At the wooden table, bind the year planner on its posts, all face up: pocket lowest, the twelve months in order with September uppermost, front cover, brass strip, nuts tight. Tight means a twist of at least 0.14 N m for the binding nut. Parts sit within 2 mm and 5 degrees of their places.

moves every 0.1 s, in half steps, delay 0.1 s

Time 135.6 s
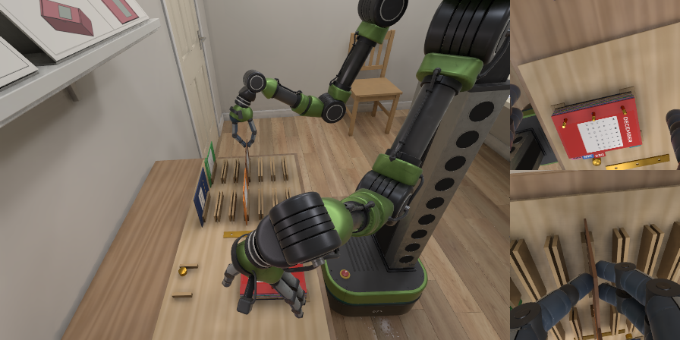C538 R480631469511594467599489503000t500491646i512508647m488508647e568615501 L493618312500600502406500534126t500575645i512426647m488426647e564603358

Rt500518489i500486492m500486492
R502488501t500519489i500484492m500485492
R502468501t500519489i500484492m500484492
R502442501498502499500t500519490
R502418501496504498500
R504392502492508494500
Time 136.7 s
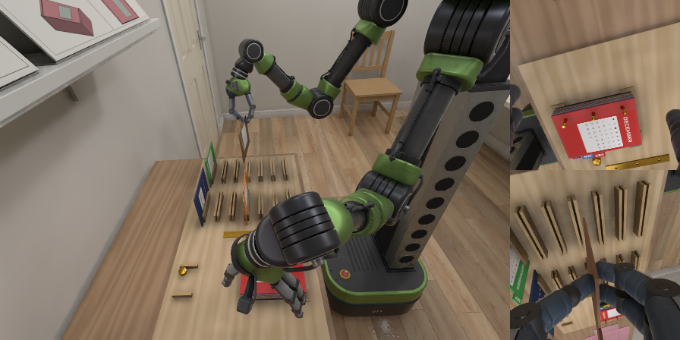C538 R482599462516588454597478492000t500493644i512507646m488507646e552606497 L493618313500600502406500534126t500575645i512426647m488426647e564603358

R554472359462542464500
R557484354460542465500
R560488353460542465500
R561490351460542465500
R559492350461542463500
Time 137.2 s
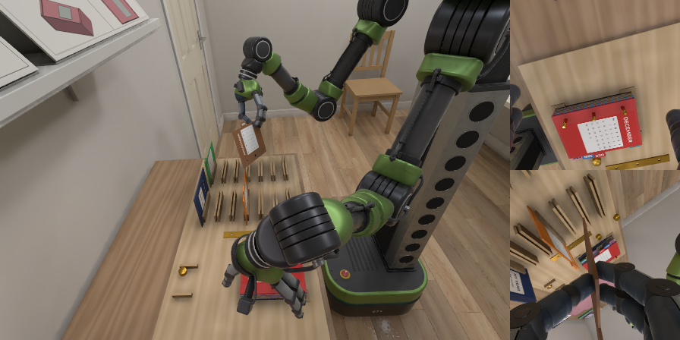C538 R494593431517567427583450474000t500493644i512507646m488507646e558608489 L493618312500600502406500534126t500575645i512426647m488426647e564603358

R559490350461542463500
R559490350460542465500
R562490349460542465500
R562494349460542465500
R561496351458544464500
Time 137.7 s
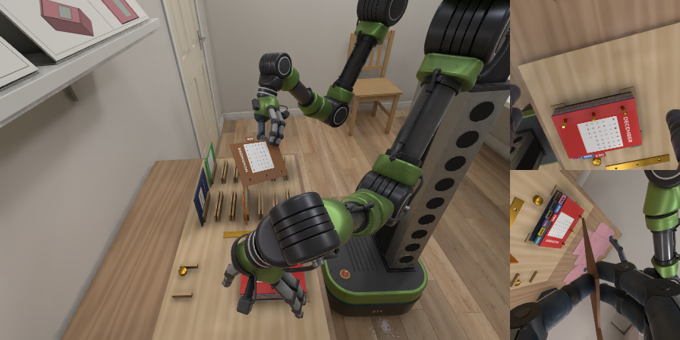C538 R506591398506540408557424470000t500493644i512507646m488507646e568611482 L493618312500600502406500534126t500575645i512426647m488426647e564603358

R555508353458544464500
R552526355460544465500
R540556365461542466500
R527590381463538467500
R510620404468534472500
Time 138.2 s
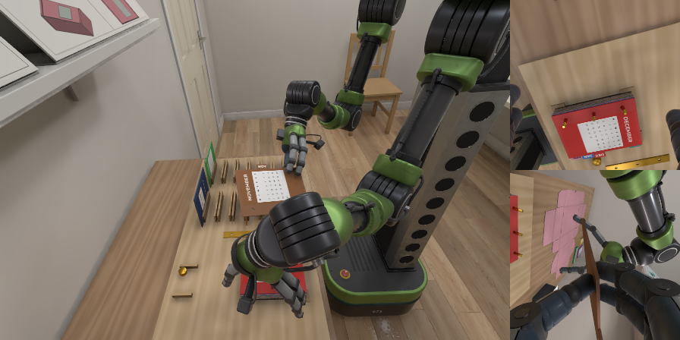C538 R515594370485516402530407480000t500493644i512507646m488507646e577613477 L493618312500600502406500534126t500575645i512426647m488426647e564603358

R496642426472530476500
R490644447476524481500
R490636463482518486500
R492614477489512492500
R497588489
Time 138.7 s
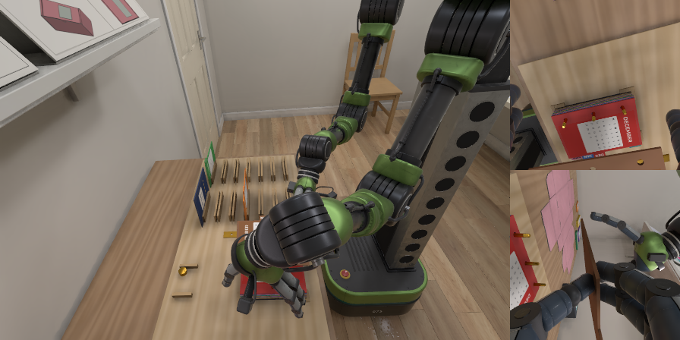C538 R514624353466501406509400496000t500493644i512507646m488507646e583614476 L493618312500600502406500534126t500575645i512426647m488426647e564603358

R498558499498504499500
R501530503
R501512503
hold
hold
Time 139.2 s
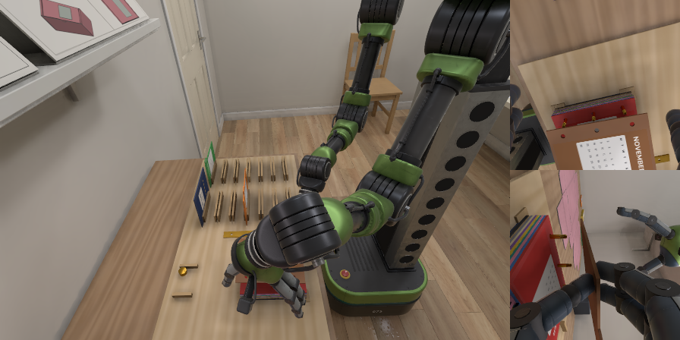C538 R514633352464500407508400497000t500493644i512507646m488507646e583614476 L493618312500600502406500534126t500575645i512426647m488426647e564603358

hold
R504500502503498499500
R504504502505496498500t500518491i500483492m500483492
R504508502506494497500
R504510502506496497500
R504512502
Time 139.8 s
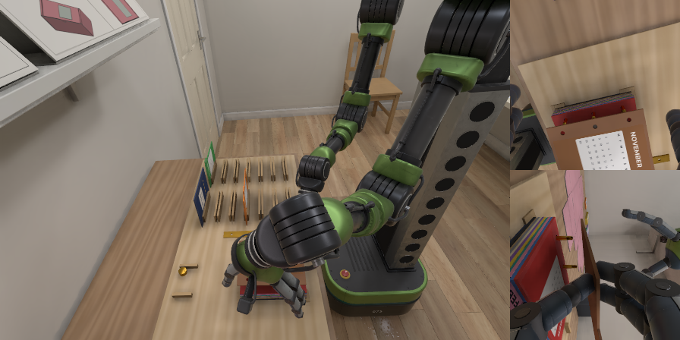C538 R514635352466503406506400494000t500493645i512507646m488507646e582613475 L493618312500600502406500534126t500575645i512426647m488426647e564603358

R504512502503498499500
R502512501
R502512501
R502510501502500501500
R502506501504500500500
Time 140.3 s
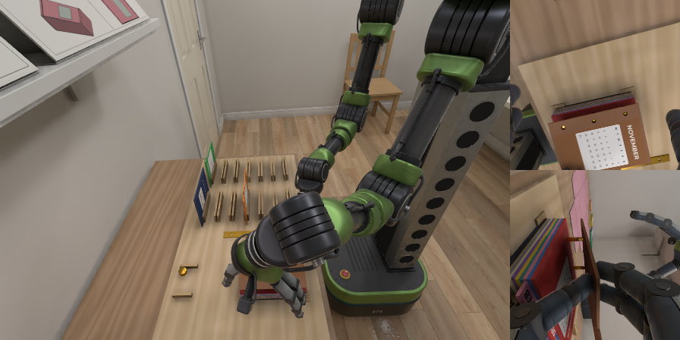C538 R514638351467505406506400493000t500493645i512507646m488507646e582613475 L493618312500600502406500534126t500575645i512426647m488426647e564603358

hold
R502498501504500502500
hold
hold
hold
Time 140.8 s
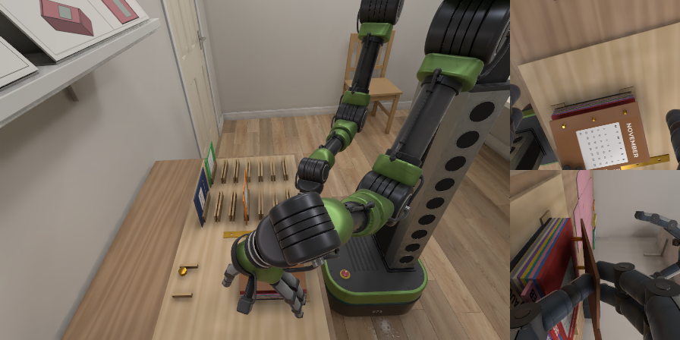C538 R514639351467507406506401490000t500493645i512507646m488507646e582613474 L493618312500600502406500534126t500575645i512426647m488426647e564603358

R502502501t500514493i500487494m500488494
R502504501t500505498i500495498m500496498
R502502501504500497500t500499500i500501500m500501500
R502500501507500495500t500498500i500502500m500502500
R502498501515500492500t500497500i500503500m500503500
R501498503519500490500t500496500i500504500m500504500
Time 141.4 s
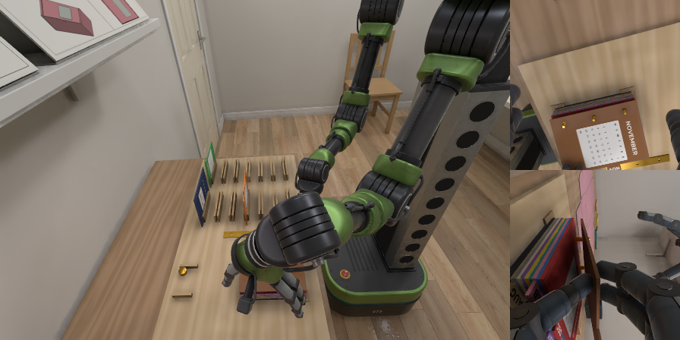C538 R514639351467510406504401488002t500490645i512509647m488509647e581612473 L493618313500600502406500534126t500575645i512426647m488426647e564603358

R506500514518500491500
R511502531514500494500
R517504545509500496500
R519502551506500497500
R518502548
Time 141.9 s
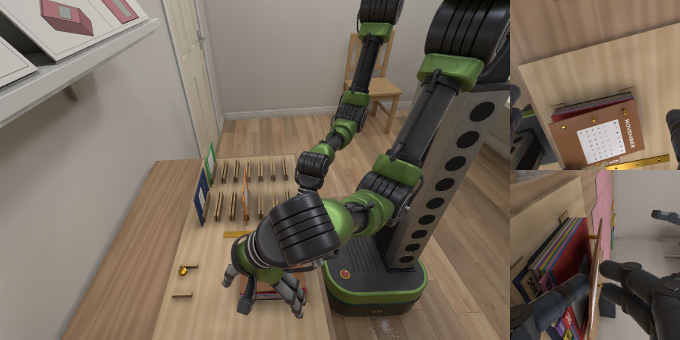C538 R515640355468522408500403477009t500486645i512513647m488512647e581613475 L493618312500600502406500534126t500575645i512426647m488426647e564603358

R516502538503500499500m500501500
R510502523i500501500
R507500513t500499500
hold
hold
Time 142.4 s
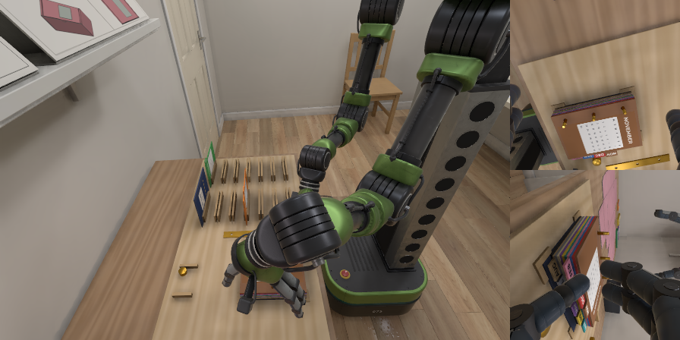C538 R518641362468524408498403475010t500486645i512513647m488513647e585616480 L493618312500600502406500534126t500575645i512426647m488426647e564603358

R501498503
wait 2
R502482508504494505500
R503464515509486509500
R504438527516474517500
R503420538523466526500
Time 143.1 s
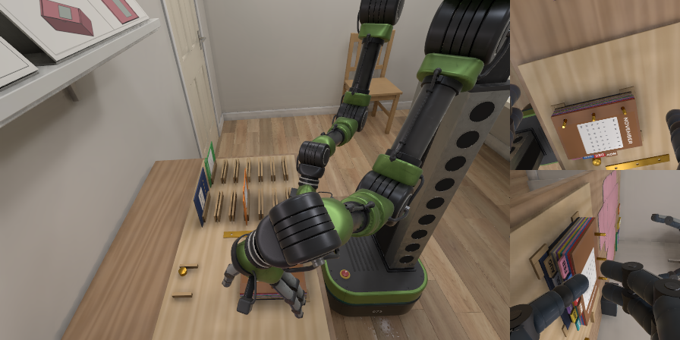C538 R518636364473527408505404471011t500486645i512514647m488513647e584616480 L493618312500600502406500534126t500575645i512426647m488426647e564603358

R497410548527458530500
R490412558532452533500
R477424565534450534500
R468438569533448536500
R457454572533448536500
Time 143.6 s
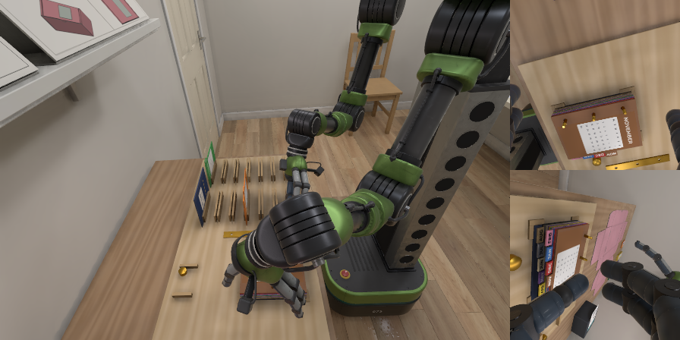C538 R516621374493542409534416459011t500486645i512514647m488513647e580614479 L493618312500600502406500534126t500575645i512426647m488426647e564603358

R451468576533448536500
R443480578533450536500
R436490582533450536500
R434496583535450537500
R434498583535450537500
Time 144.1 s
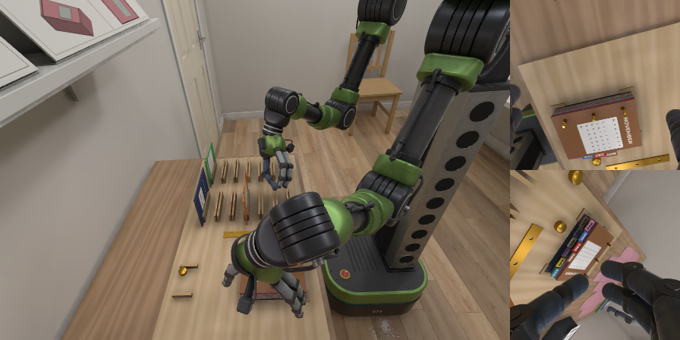C538 R503617392513565425572442462011t500486645i512514647m488513647e568609477 L493618312500600502406500534126t500575645i512426647m488426647e564603358

R434498583535450537500
R435498581533450536500
R435498581533450536500
R436500582533450536500
R442506576531454532500
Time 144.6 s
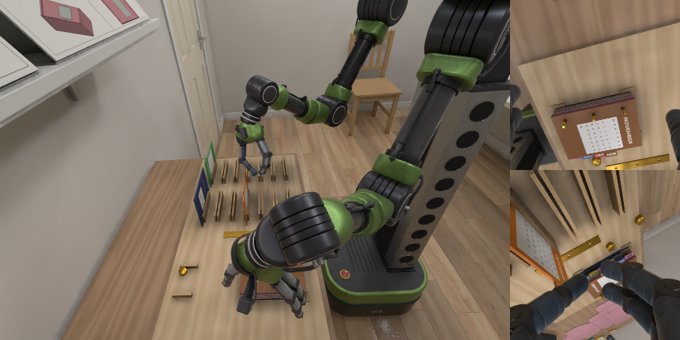C538 R489617410517585449594471483011t500486645i512514647m488513647e560605478 L493618312500600502406500534126t500575645i512426647m488426647e564603358

R449512566528460528500
R460522554522468523500
R470530539517476518500
R484542526510484512500
R493548514
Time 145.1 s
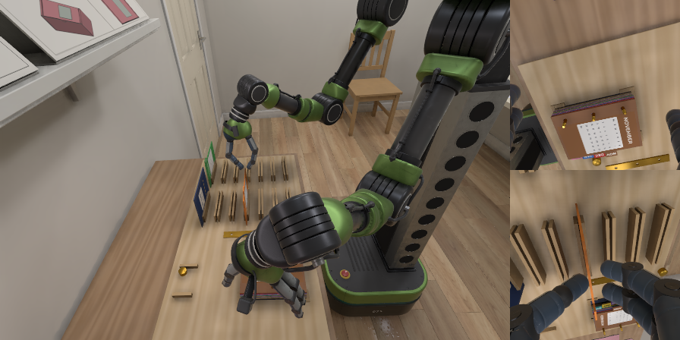C538 R480622420512594467599488502011t500486645i512514647m488513647e558605480 L493618312500600502406500534126t500575645i512426647m488426647e564603358

R498550508
R501546503
R502530501
R504516502
hold
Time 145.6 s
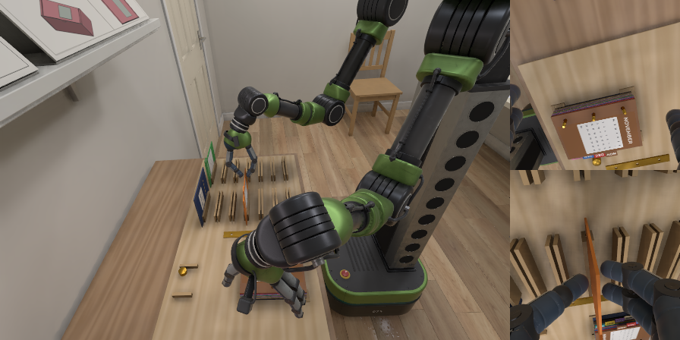C538 R480631421512594467599489504011t500486645i512514647m488513647e560607482 L493618312500600502406500534126t500575645i512426647m488426647e564603358

hold
hold
Rt500503501i500495500m500496500
Rt500504501m500495500
Rt500505500i500494500m500495500
Rt500506500i500494500m500495500
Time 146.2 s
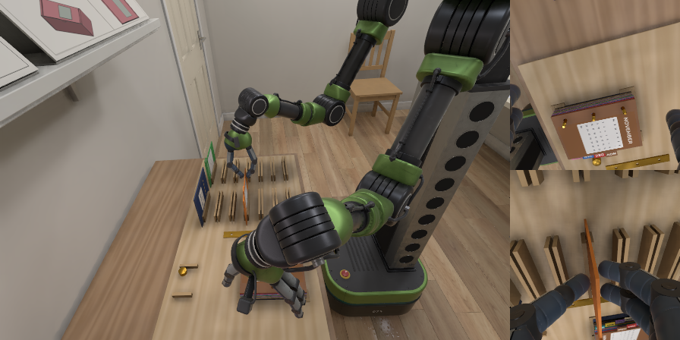C538 R480631421512594467599489503006t500488646i512511647m488511647e561607482 L493618312500600502406500534126t500575645i512426647m488426647e564603358

R502494501t500502500i500499500m500499500
R502476501t500508496i500494497m500494497
R502454501t500516491i500488493m500488494
R501424503496504498500t500520488i500484491m500484491
R504404500492508494500i500485492m500484492
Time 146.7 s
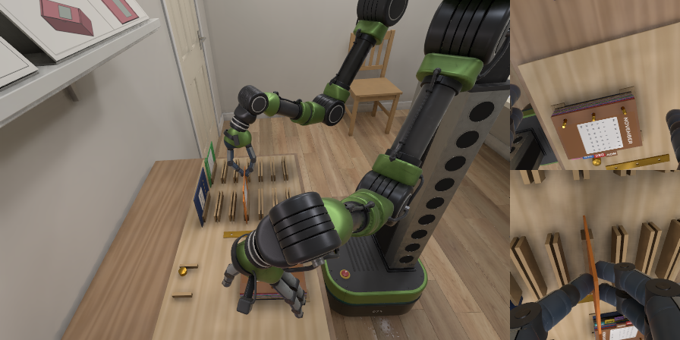C538 R480627421511594467599489503000t500493645i512507646m488507646e559606481 L493618312500600502406500534126t500575645i512426647m488426647e564603358

R517402482482520483500t500518490i500484493
R532414460473530474500
R547442441465538468500
R555466430461542463500
R558486424459544462500
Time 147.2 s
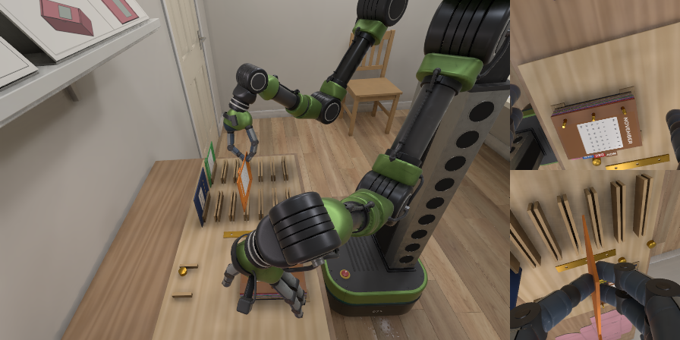C538 R484610415516587453597477490000t500493644i512507646m488507646e555603478 L493618312500600502406500534126t500575645i512426647m488426647e564603358

R559496423459544462500
R563500420459544462500
R563500420459544462500
R564502418459544462500
R563502420459544462500
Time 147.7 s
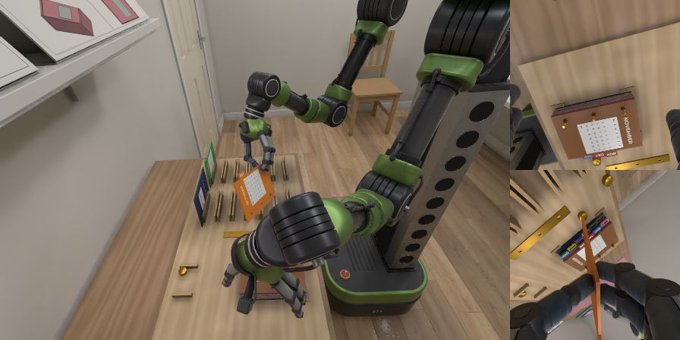C538 R497609397517563424580446473000t500493644i512507646m488507646e562607478 L493618312500600502406500534126t500575645i512426647m488426647e564603358

R564502418457544461500
R563504420456544463500
R561508419458544464500
R557510417459544462500
R552516414459544462500
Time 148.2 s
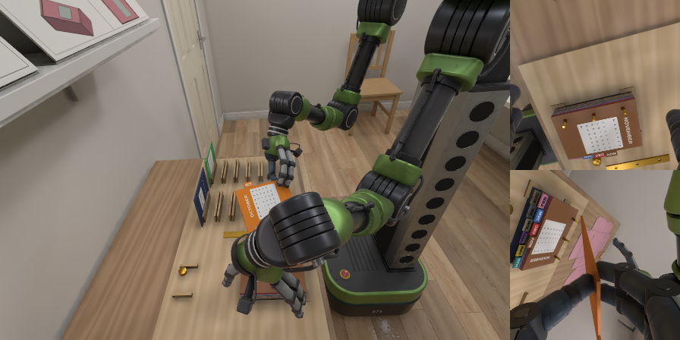C538 R510609377500531405549417473000t500493644i512507646m488507646e577613480 L493618312500600502406500534126t500575645i512426647m488426647e564603358

R546526413459544462500
R531548412458544464500
R514568414460542465500
R497588424464538470500
R487598439470530475500
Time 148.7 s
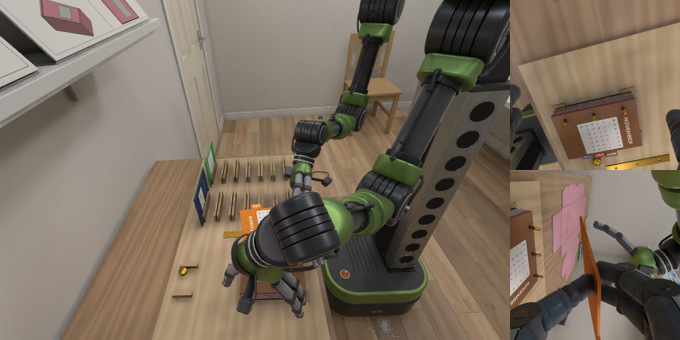C538 R516616360477508403521403487000t500493644i512507646m488507646e583615479 L493618312500600502406500534126t500575645i512426647m488426647e564603358

R487590461482520483500
R491572482
R497542496
R499520502
hold
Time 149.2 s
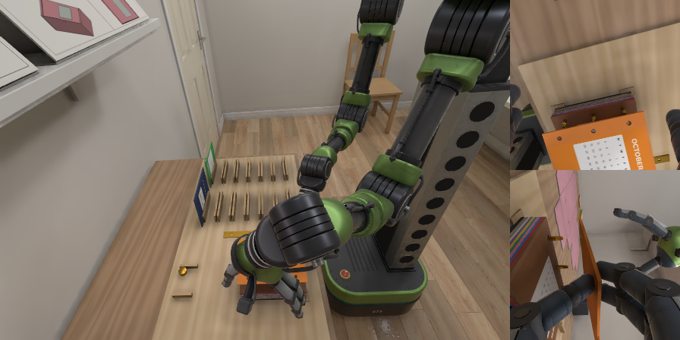C538 R514633351464499407508400498000t500493644i512507646m488507646e583614476 L493618312500600502406500534126t500575645i512426647m488426647e564603358

Rt500517491i500483491m500484492
hold
hold
R504504502502500501500
R506510501505500503500
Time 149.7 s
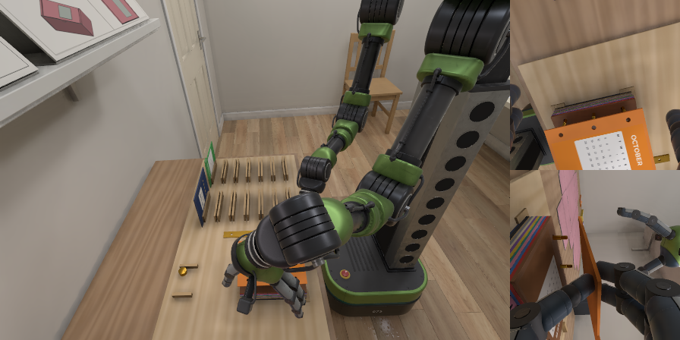C538 R514634351464499407508400498000t500493644i512507646m488507646e583614476 L493618312500600502406500534126t500575645i512426647m488426647e564603358

R506514501
R504512500
R504512502
R504510502
R504512502
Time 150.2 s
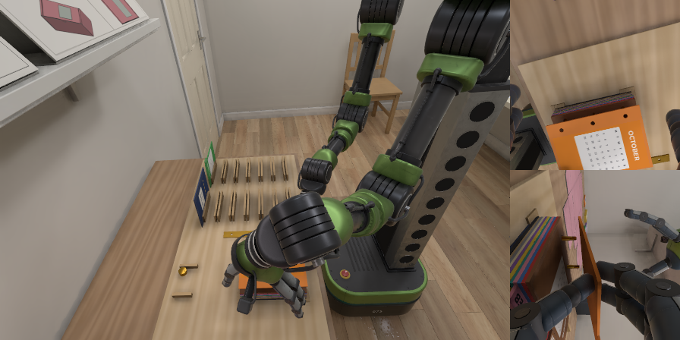C538 R514636351464501407509400495000t500493644i512507646m488507646e583613475 L493618312500600502406500534126t500575645i512426647m488426647e564603358

R502510501
R502508501503500499500
R502504501504500500500
hold
hold
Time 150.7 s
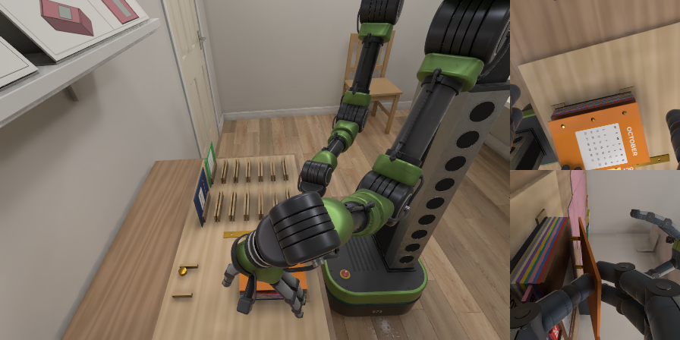C538 R514639351464502407508401494000t500493644i512507646m488507646e583613475 L493618312500600502406500534126t500575645i512426647m488426647e564603358

R501498503502500501500
hold
hold
hold
Rt500509496i500491496m500491496
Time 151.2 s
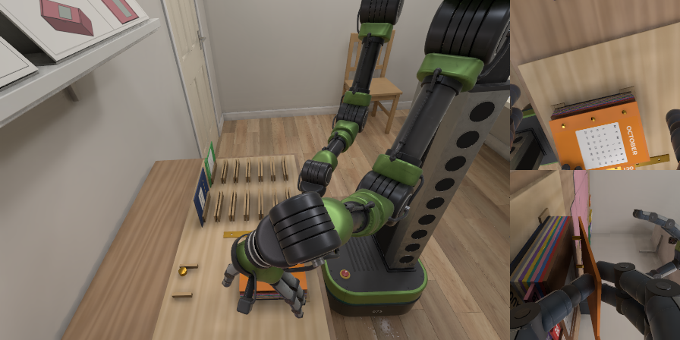C538 R514639351464504407509401493000t500493644i512507646m488507646e583613475 L493618312500600502406500534126t500575645i512426647m488426647e564603358

Rt500501500i500499500m500499500
Rt500499500i500501500m500502500
Rt500498500i500502500m500503500
Rt500497499i500503499m500504499
Rt500497500
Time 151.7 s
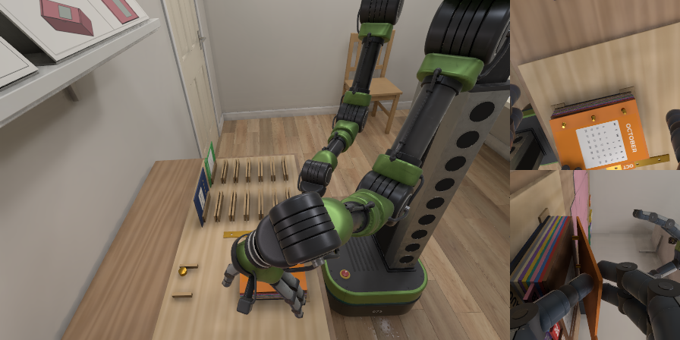C538 R514639351464504407509401493003t500490645i512510647m488510646e583613475 L493618312500600502406500534126t500575645i512426647m488426647e564603358

Ri500502500m500502500
Rt500498500
R502500501501500498500i500501500
R502498501504500497500
R502498501510498494500t500498500
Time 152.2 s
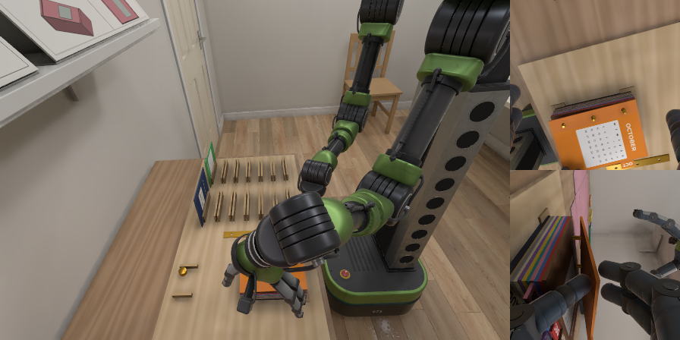C538 R514639351464505407508401492007t500488644i512512646m488512646e583613475 L493618312500600502406500534126t500575645i512426647m488426647e564603358

R501496498516496491500
R500494500520496488500
R500494504520496488500
R505496516516496491500
R511500531511498492500t500501500
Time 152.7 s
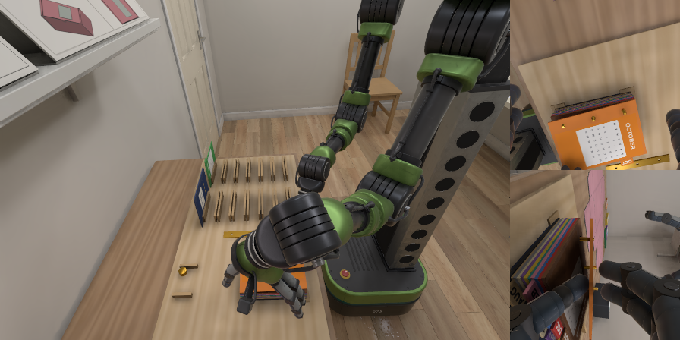C538 R514639351467518407501402481009t500486644i512512646m488512646e581612472 L493618312500600502406500534126t500575645i512426647m488426647e564603358

R516502542506498497500
R518504548505500498500
R517504545t500501500
R515502540503500499500i500501500
R512502529t500499500m500501500
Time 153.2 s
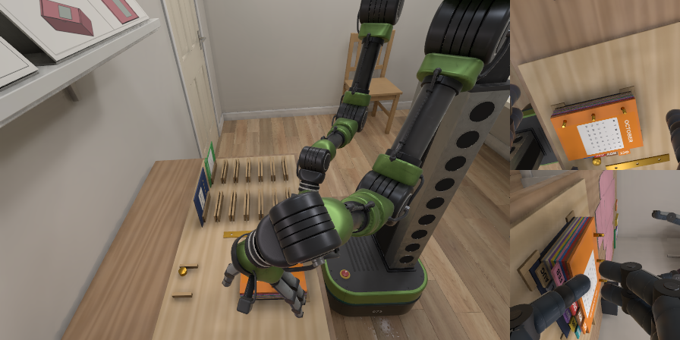C538 R517640359468524408499403475008t500487644i512512646m488512646e583614477 L493618313500600502406500534126t500575645i512426647m488426647e564603358

Rt500498501
hold
hold
hold
R502484508504494505500i500501500
R503468515509486509500
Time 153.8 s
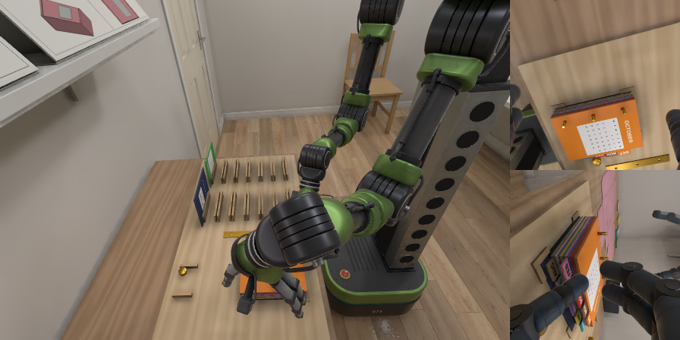C538 R518640362468524408499403475010t500485645i512513646m488513646e585616480 L493618312500600502406500534126t500575645i512426647m488426647e564603358

R504442527516476517500
R503422538520468522500
R495410552526460527500
R485408567531456532500
R467418584531452535500
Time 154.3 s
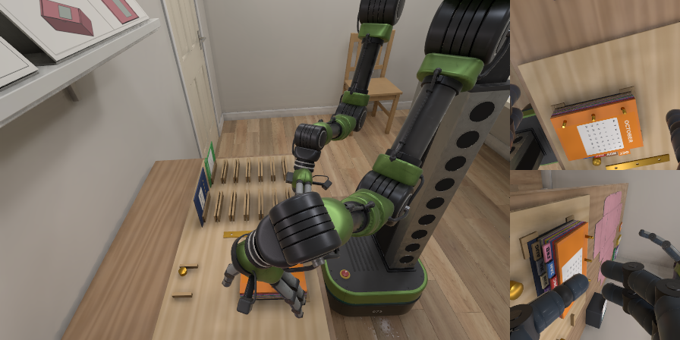C538 R518625370485535407522410462011t500485645i512514646m488513646e582615480 L493618312500600502406500534126t500575645i512426647m488426647e564603358

R449432600532450533500
R428454614531452532500
R411472625531454532500
R401488631529456531500
R398494634529458531500
